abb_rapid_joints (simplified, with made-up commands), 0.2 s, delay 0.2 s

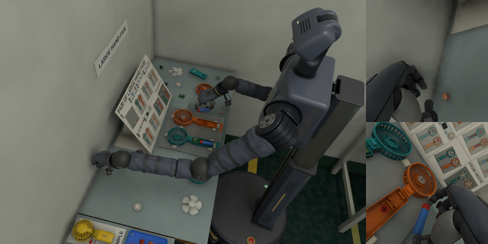R joints -5 18 -22 125 6 -76 0, 416 -136 62, 7 -13 -99, 89 46 0, 39, tips 15 11 124, 15 85 125, 6 45 63, -10 43 55, -22 42 51. L joints 35 15 12 58 26 -56 -60, 688 401 49, 21 27 -94, -86 50 -5, 11, tips 18 -28 106, 18 -65 108, 6 -43 74, -10 -40 66, -21 -39 60. Torso joints 751. Base. Camera 159 880 1169, 22 -61 -76, -91 -40 6
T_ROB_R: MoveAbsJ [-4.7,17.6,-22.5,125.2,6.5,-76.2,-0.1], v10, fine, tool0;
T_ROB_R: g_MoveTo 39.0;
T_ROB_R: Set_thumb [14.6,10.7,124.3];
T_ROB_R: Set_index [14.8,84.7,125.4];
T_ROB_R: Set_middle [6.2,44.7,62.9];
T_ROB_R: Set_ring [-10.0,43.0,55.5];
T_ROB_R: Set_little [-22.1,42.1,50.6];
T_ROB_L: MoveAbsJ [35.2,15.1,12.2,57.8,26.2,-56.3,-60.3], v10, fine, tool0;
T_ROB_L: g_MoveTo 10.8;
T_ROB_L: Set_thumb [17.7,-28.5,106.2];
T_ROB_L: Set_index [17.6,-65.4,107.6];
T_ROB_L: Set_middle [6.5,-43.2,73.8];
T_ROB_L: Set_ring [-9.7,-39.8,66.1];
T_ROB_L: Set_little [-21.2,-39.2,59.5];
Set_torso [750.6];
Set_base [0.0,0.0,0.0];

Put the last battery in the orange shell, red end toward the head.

T_ROB_R: MoveAbsJ [-12.0,13.4,-29.6,129.8,-7.5,-78.2,18.4], v200, fine, tool0;
T_ROB_R: g_MoveTo 24.0;
T_ROB_R: Set_thumb [15.9,31.8,121.4];
T_ROB_R: Set_index [16.7,63.5,122.9];
T_ROB_R: Set_middle [6.2,44.7,62.8];
T_ROB_R: Set_ring [-10.1,43.2,55.4];
T_ROB_R: Set_little [-21.4,41.3,51.0];
T_ROB_L: MoveAbsJ [35.2,15.0,12.2,57.8,26.1,-56.3,-60.3], v10, fine, tool0;
T_ROB_L: g_MoveTo 11.5;
T_ROB_L: Set_thumb [17.7,-27.8,106.2];
T_ROB_L: Set_middle [6.5,-43.3,73.1];
T_ROB_L: Set_ring [-9.7,-39.7,66.1];
T_ROB_L: Set_little [-21.0,-39.1,59.5];
